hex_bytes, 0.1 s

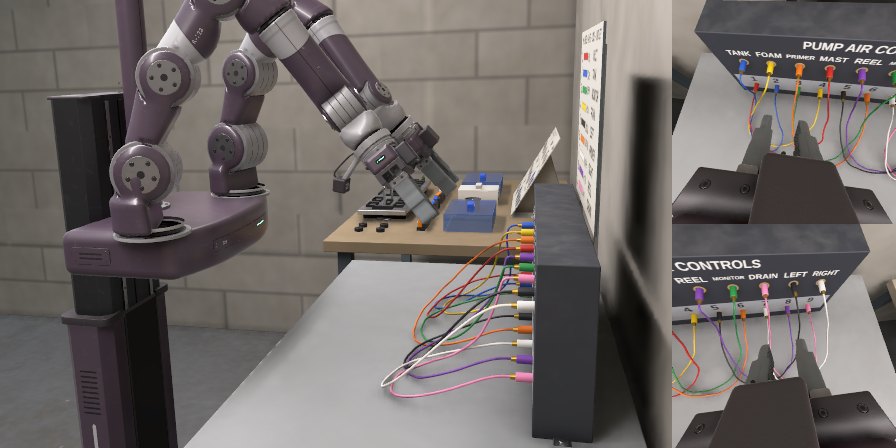R 140 234 1133, 57 75 -33, -26 -22 -94, 29. L 216 230 1397, 67 74 -3, -26 19 -95, 29. Base. Camera 510, -1 21 98, 100 3 0

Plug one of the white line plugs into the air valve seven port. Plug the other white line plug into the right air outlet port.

800800800800800800AFA800800805800800800AFA800800800
